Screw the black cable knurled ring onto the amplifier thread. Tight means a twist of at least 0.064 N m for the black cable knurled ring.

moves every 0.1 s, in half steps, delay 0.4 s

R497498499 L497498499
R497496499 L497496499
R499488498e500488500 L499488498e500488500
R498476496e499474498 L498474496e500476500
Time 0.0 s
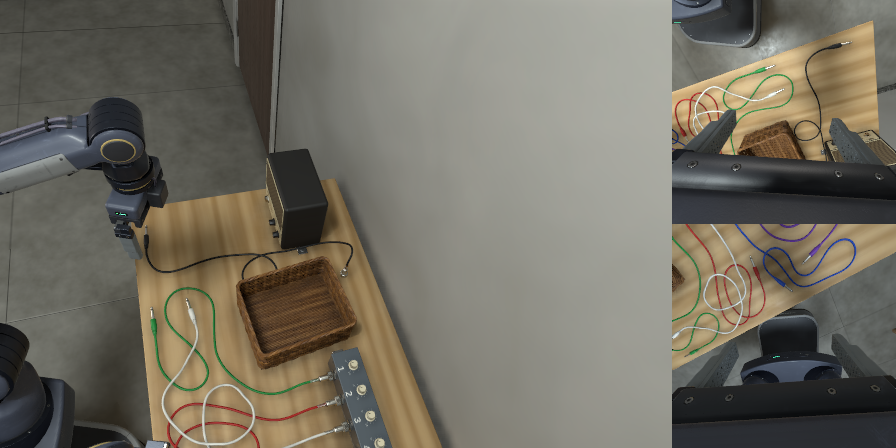C555 R467676257500600500489500401110e406648220 L444680365500600500511500599110e372643345

R496466497e499464498 L496464497e500464500
R496456497e501462502 L497456499e500460500
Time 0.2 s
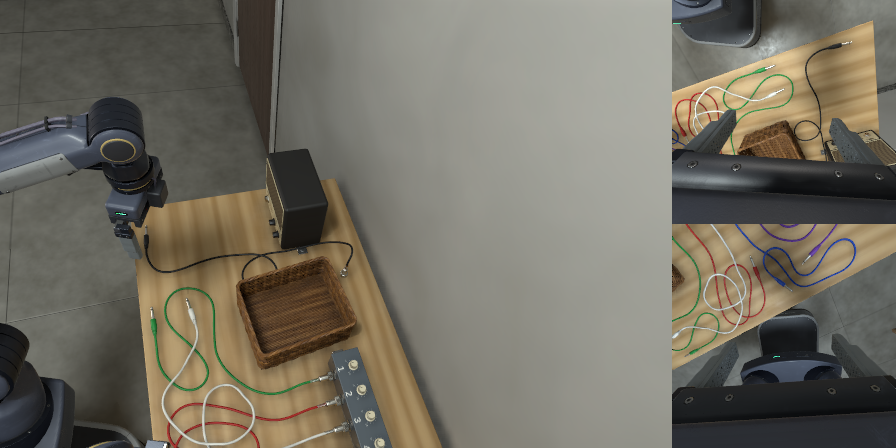C555 R467676257500600500489500401110e406648220 L444680365500600500511500599110e372643345

R499446498e505462504 L499448498e503458501
R499448498e505460504 L499448498e503458501
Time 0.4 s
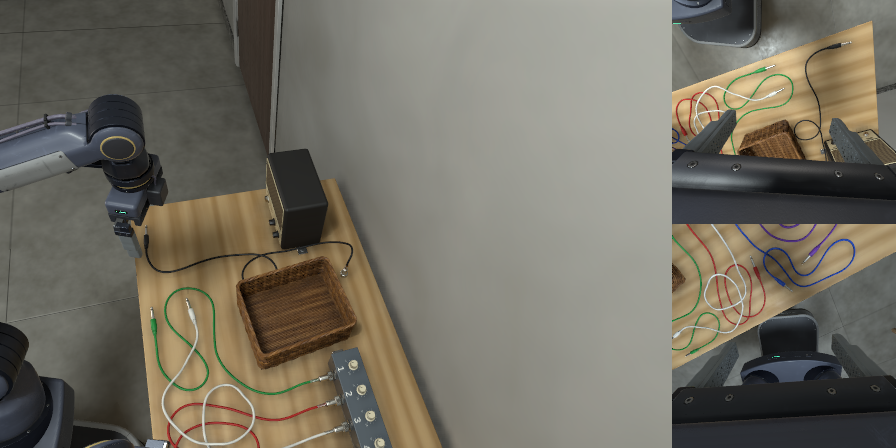C555 R468674257500600500489500401110e406648221 L444678365500600500511500599110e372642345

R497454499e501460502 L497452499e502458499
R497456499e500458500 L496454497e500458500
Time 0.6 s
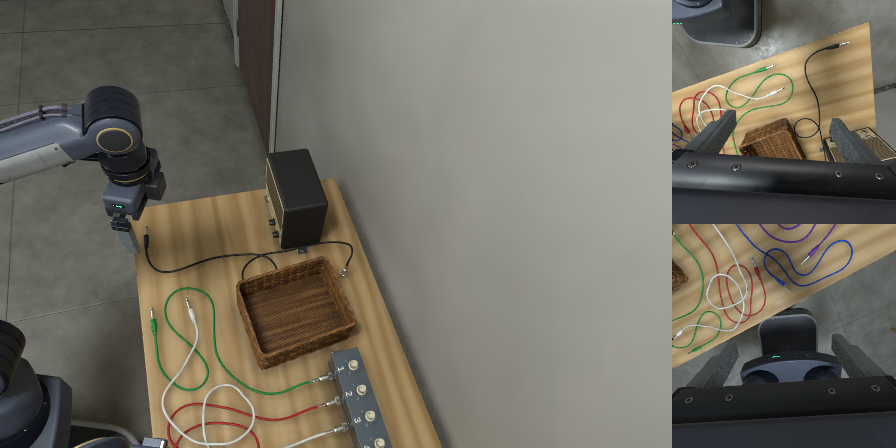C555 R467670257500600500489500401110e406644220 L444674365500600500511500599110e372639345

R496456497e500456500 L496456497e500458500
R498458496e500458500 L496458497e500458500
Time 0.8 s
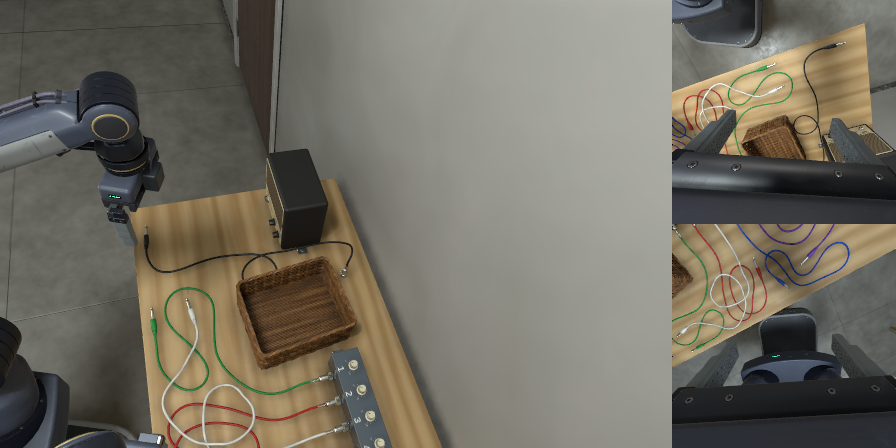C555 R468664257500600500489500401110e406639221 L444668365500600500511500599110e372634345

R498460496e499458498 L499458498e500458500
R497458499e499458498 L499458498e500458500
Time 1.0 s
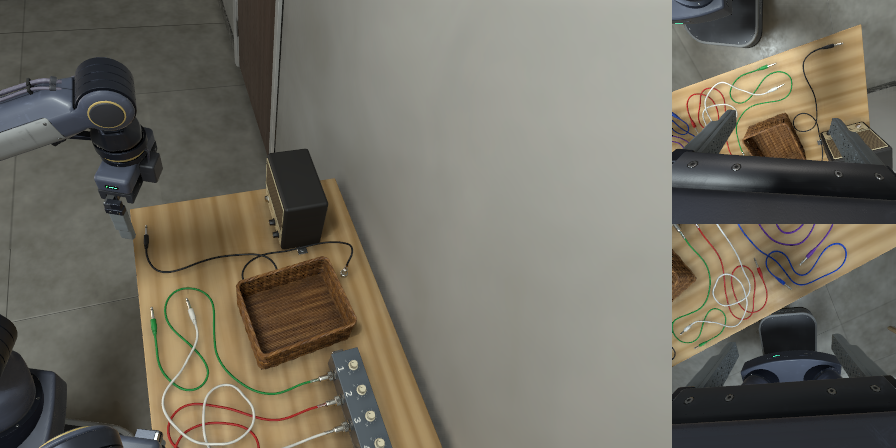C555 R467659257500600500489500401110e406635221 L444663365500600500511500599110e372629345

R497458499e500460500 L497458499e500458500
R497456499e500458500 L496456497e500458500
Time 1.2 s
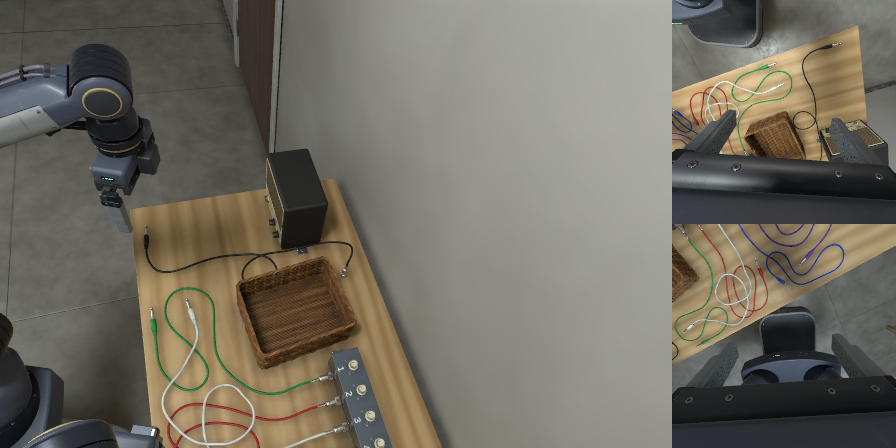C555 R467655257500600500489500401110e406630221 L444658365500600500511500599110e372625345

R496456497e500458500 L496454497e500458500
R498458496e500460500 L496458497e500460500
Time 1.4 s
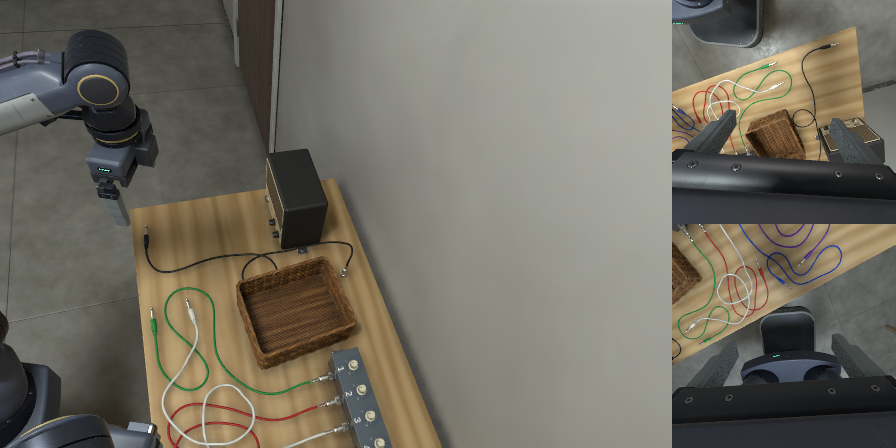C555 R468650257500600500489500401110e406626221 L444654365500600500511500599110e372620345

R498456496e500460500 L497456499e500458500
R497458499e500460500 L499458498e500458500
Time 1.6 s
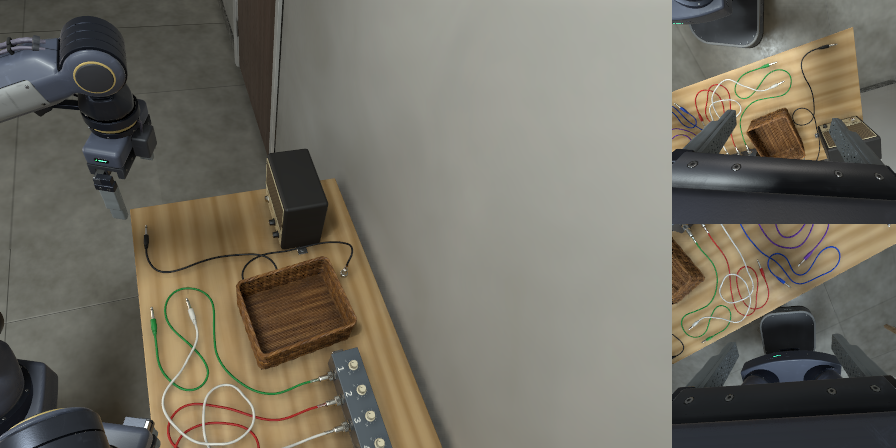C555 R468645257500600500489500401110e406621221 L444649365500600500511500599110e372616345

R497458499e500458500 L498458496e500458500
R496462497e498456496 L498462496e499458498
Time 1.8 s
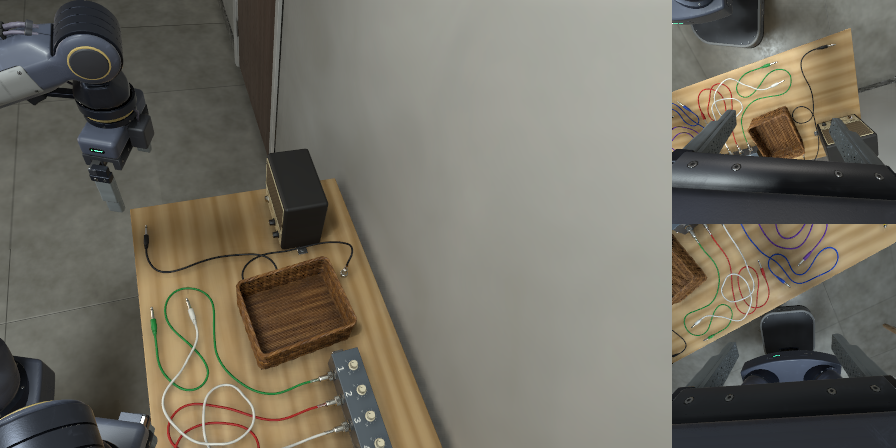C555 R467641257500600500489500401110e406616221 L444644365500600500511500599110e372611345

R496472497e496458493 L497472499e497460499
R498482496e497472495 L497482499e497474499
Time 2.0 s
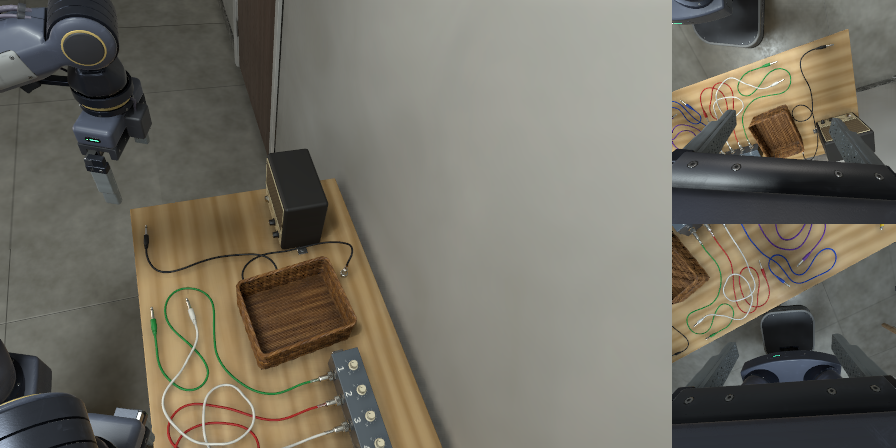C555 R468637257500600500489500401110e406612221 L444641365500600500511500599110e372606345

hold
hold
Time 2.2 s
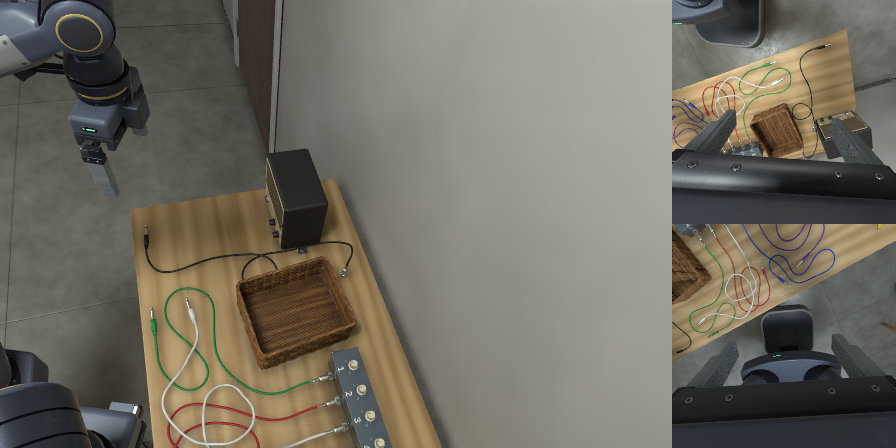C555 R468633257500600500489500401110e406607221 L444637365500600500511500599110e372602345

hold
hold
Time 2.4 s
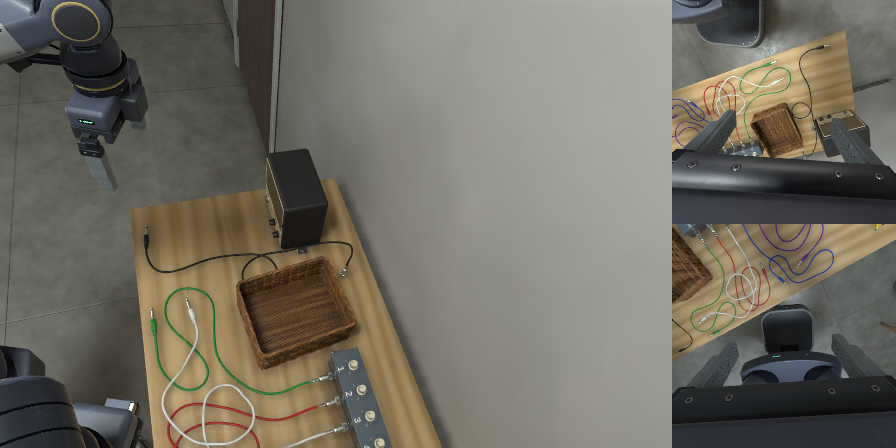C555 R467629257500600500489500401110e406602220 L444633365500600500511500599110e372597345

hold
B506503500
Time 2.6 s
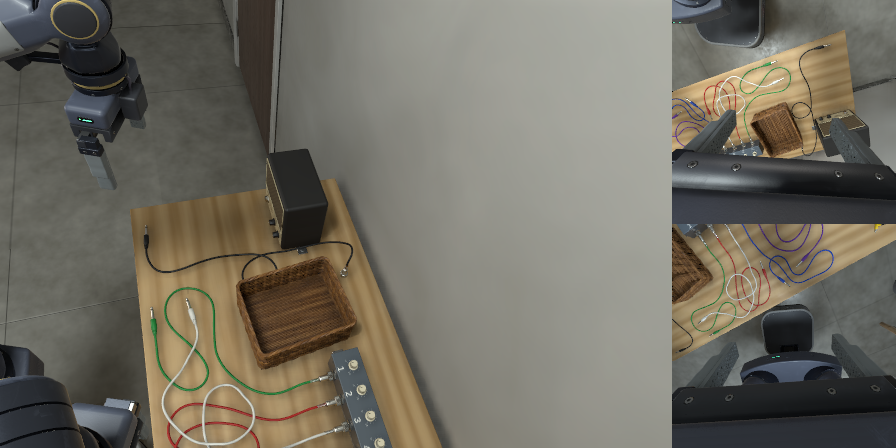C555 R468629257500600500489500401110e406601220 L444633365500600500511500599110e372596345

B519508500
B533515500
B542519500
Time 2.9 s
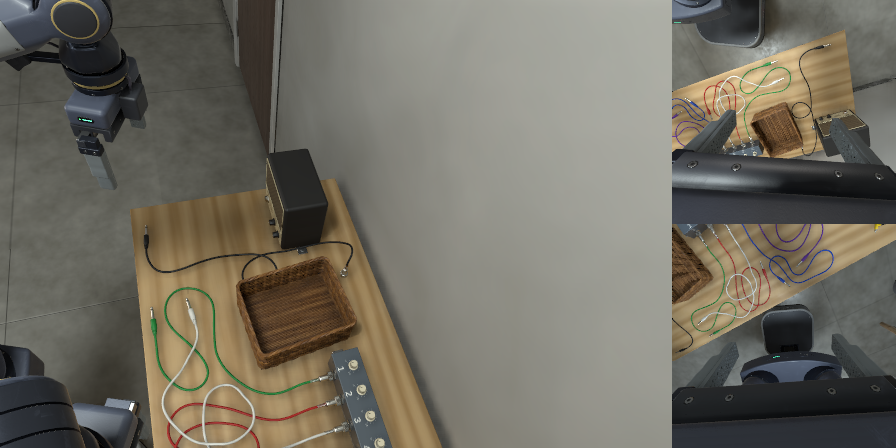C555 R468629257500600500489500401110e406601220 L444633365500600500511500599110e372596345

B547521500
R500500500 B543519500
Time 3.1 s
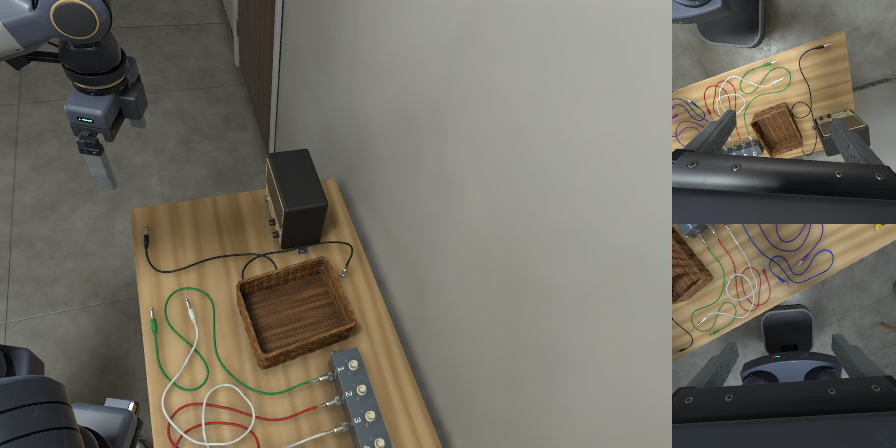C555 R468629257500600500489500401110e407601221 L444633365500600500511500599110e373596345

L494496497 B535515500
B521509500
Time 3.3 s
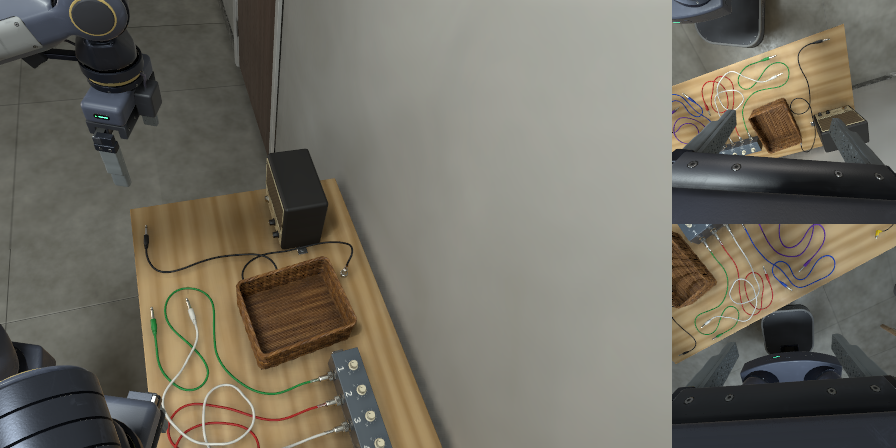C555 R472628258500600500489500401110e414601223 L448632367500600500511500599110e380596347

hold
hold
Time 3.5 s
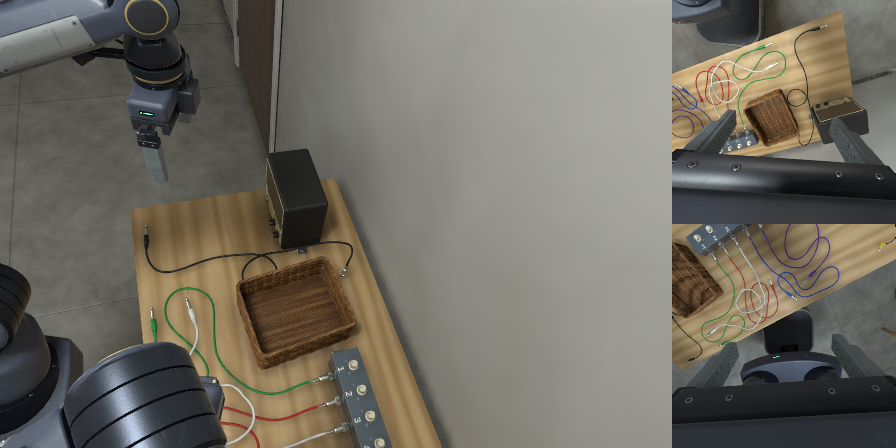C555 R487629263500600500489500401110e424601226 L463633371500600500511500599110e390596351

hold
hold
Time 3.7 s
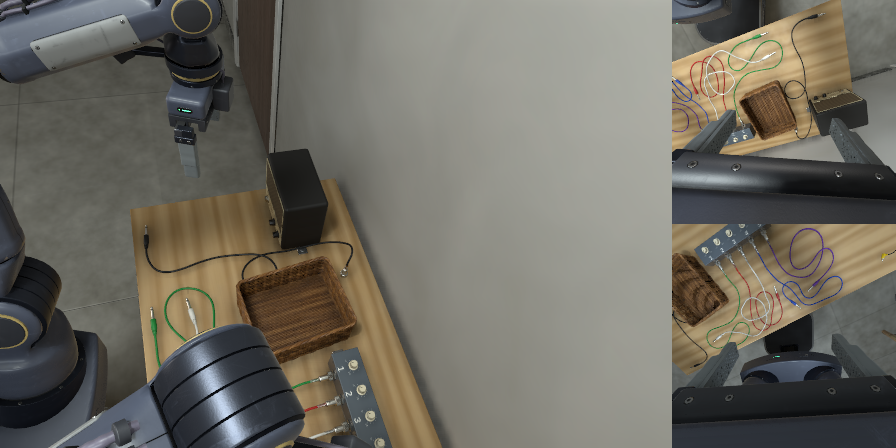C555 R496629266499600500489499401110e433601229 L472633374499600500511500599110e399596353

hold
hold
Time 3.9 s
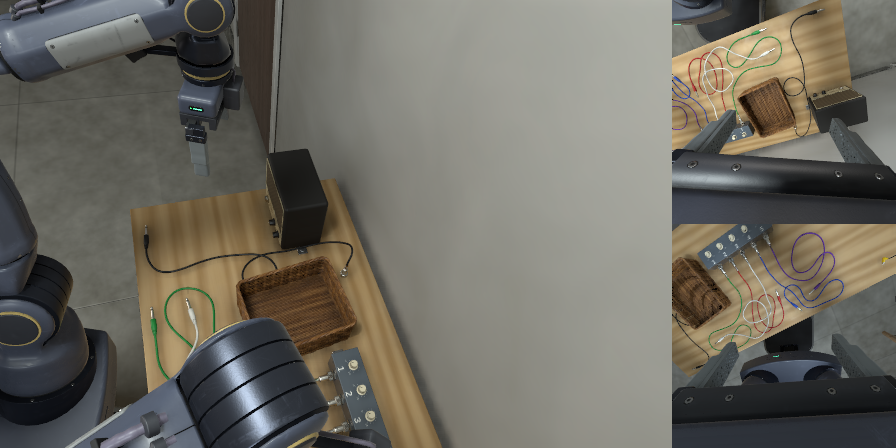C555 R497629266499600500489500401110e434601229 L473633375499600500511500599110e400596354

hold
R496498497 L524530503500490500492
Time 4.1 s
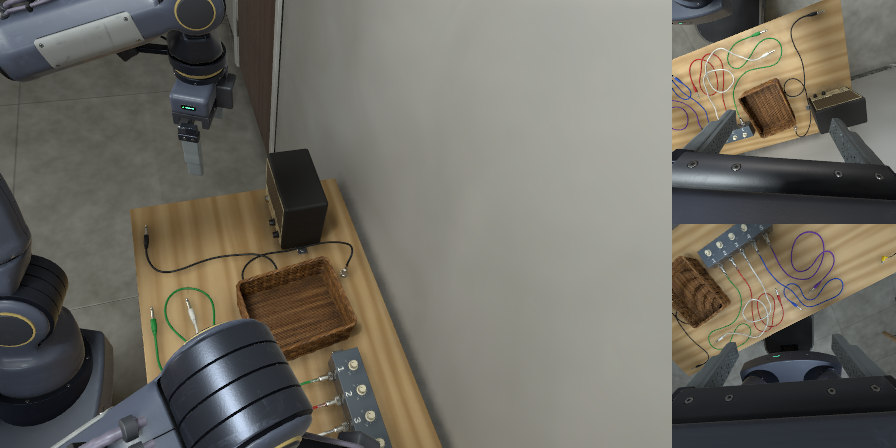C555 R495628266500600500489500401110e434601229 L472632374500600500511500599110e400596354

L555562509500478500483
L569576510500474500500
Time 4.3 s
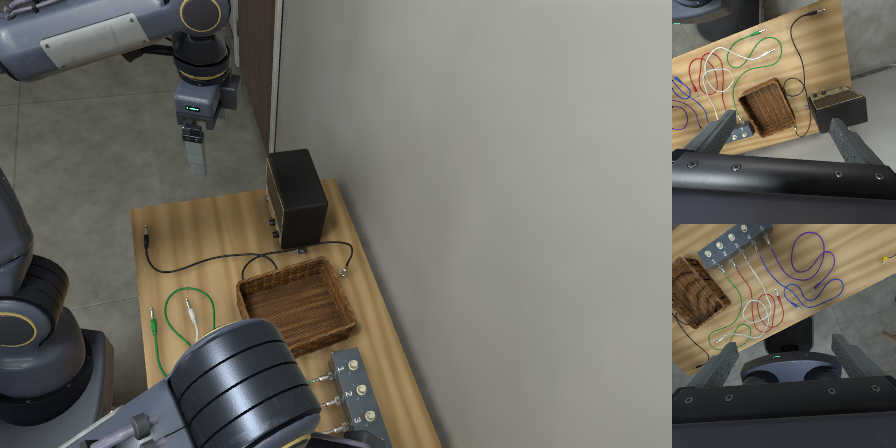C555 R497629266500600500489500401110e435601229 L473633375500600500511500599110e401596354

L567574509502474499479
L562570509502476499500
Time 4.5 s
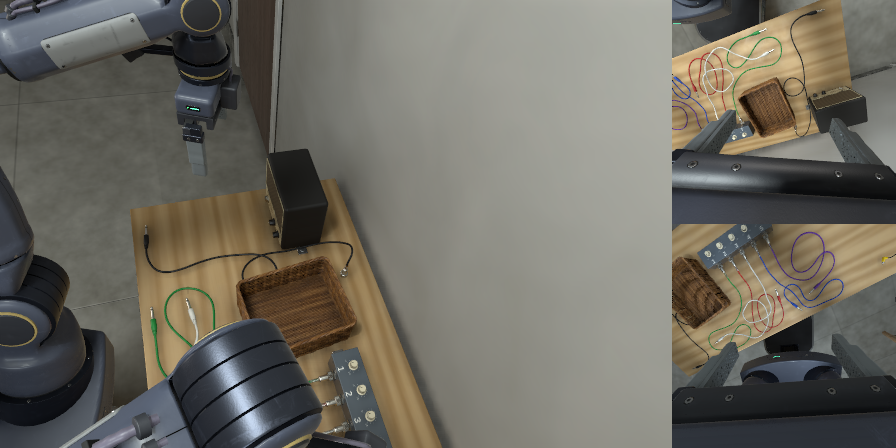C555 R496629266500600500489500401110e435601229 L473633374500600500511500599110e401596354

L562572509499476498492
L565574510499476498500
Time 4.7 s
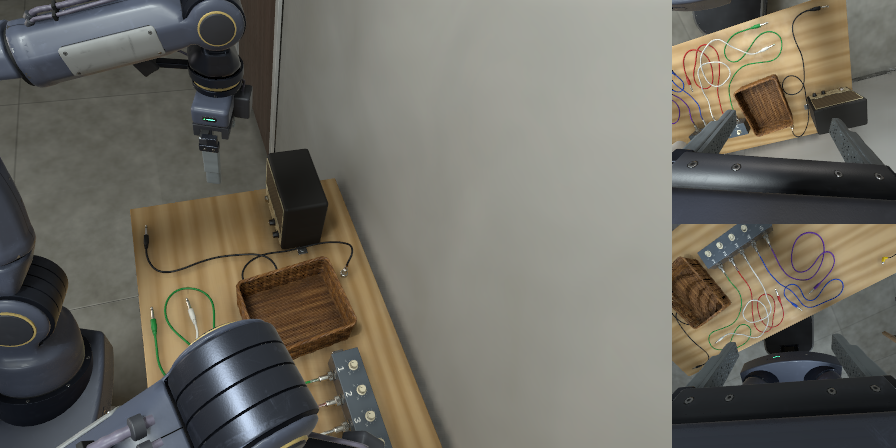C555 R496629266500600500489500401110e435601229 L479639375499600500504500600106e405596354

L565572510502474499492
L565570510502474499500
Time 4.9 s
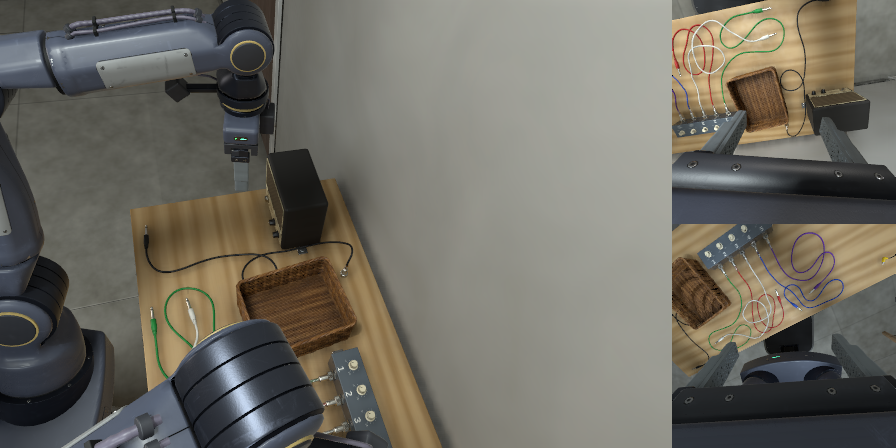C555 R497629266500600500489500401110e435601229 L487648377499600500494500600085e412597355

L564570509501476497491
L565572510501476497500
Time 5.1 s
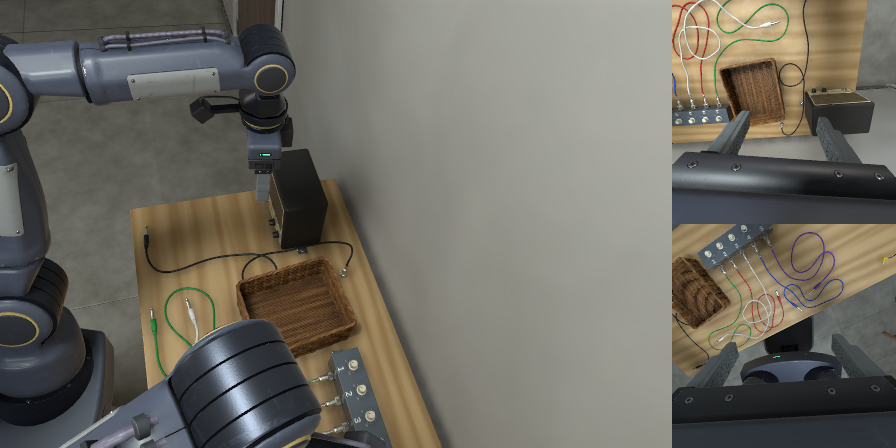C555 R497629266500600500489500401110e435601229 L494656378499600500485500599077e419598357

L565572510502474499492
L567572509502474499500
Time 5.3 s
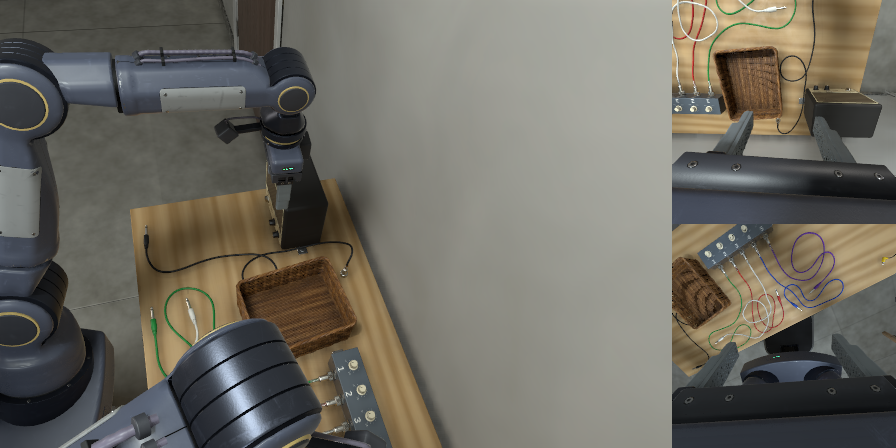C555 R497629266500600500489500401110e435601229 L501664379499600500475500597069e426600358

L564570509501476497492
L562572509501476497500
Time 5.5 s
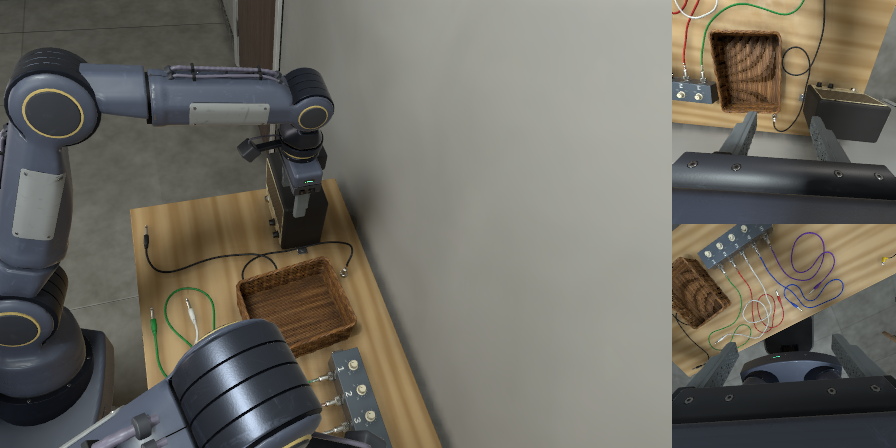C555 R497629266500600500489500401110e435601229 L508672380499600500466500594060e434603359

L560574510499478498492
L558576510499480498500
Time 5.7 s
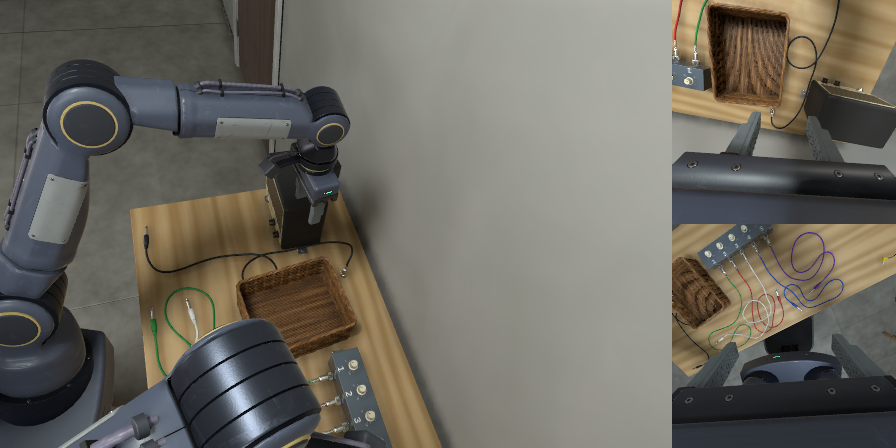C555 R497629266500600500489500401110e435601229 L516681381499600500457499590052e442607359

L550580509502482499500
L542584507502488499500
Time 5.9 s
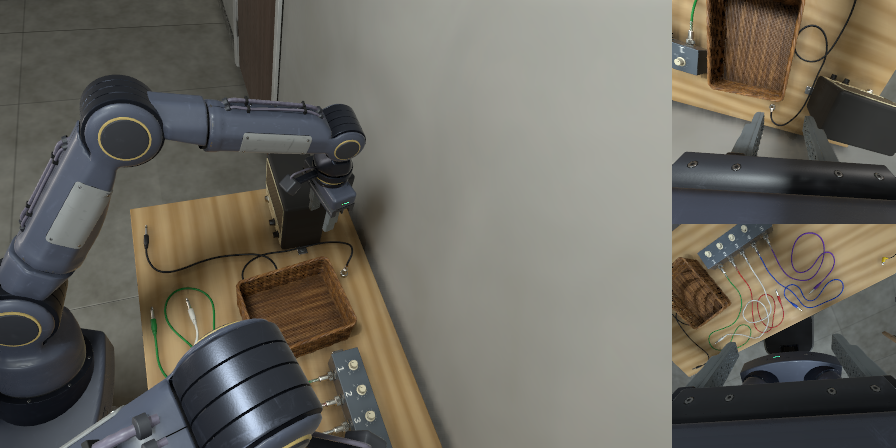C555 R497629266500600500489500401110e434601229 L523689382499600500449500586044e450612360

L536588508502492499500
L529592507
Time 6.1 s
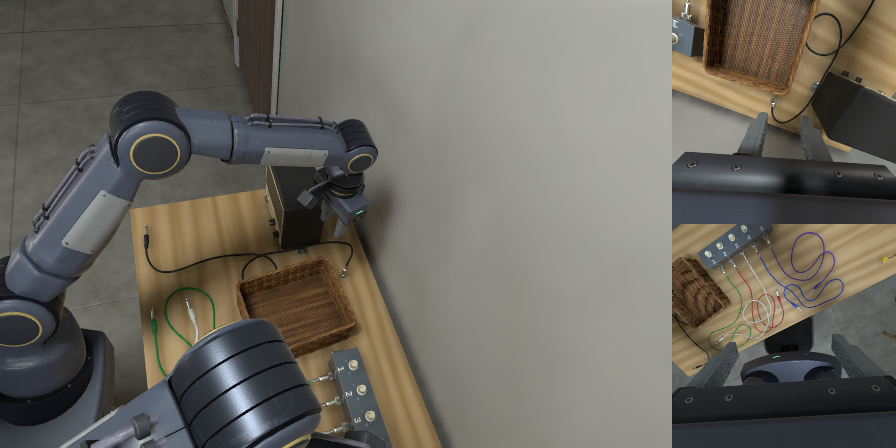C555 R497629266500600500489500401110e434601229 L530697384500600500442500581036e458618360

L521586505501498497500
L508552502
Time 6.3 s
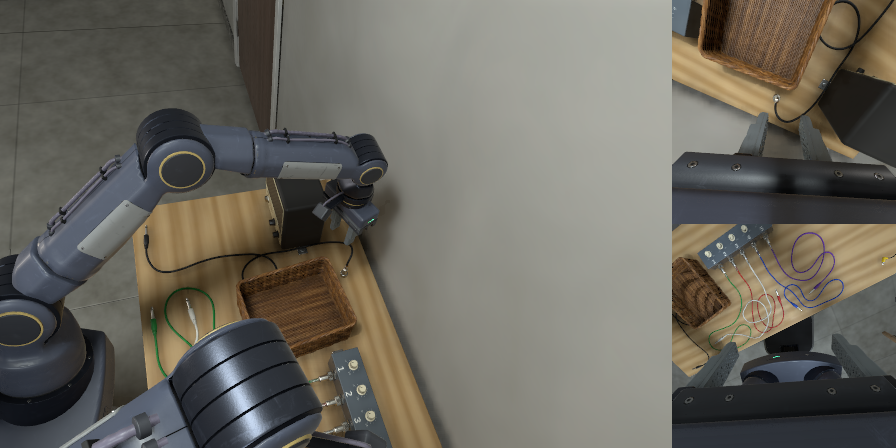C555 R497629266500600500489500401110e434601229 L535704385499600500437500578036e464625361

L502516499
hold
